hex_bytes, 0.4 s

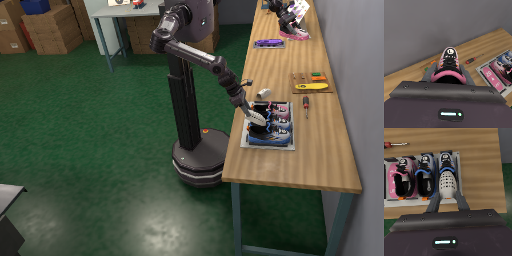R 178 876 1251, 47 88 -10, -21 1 -98, 39. L 555 722 1822, 53 64 -55, -71 0 -70, 53. Base. Camera 1061, -7 60 80, 99 12 0

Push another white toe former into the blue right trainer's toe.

7FF7F788F7EF7E87F7ADA7FE7FF7FC8008008009FB800800800
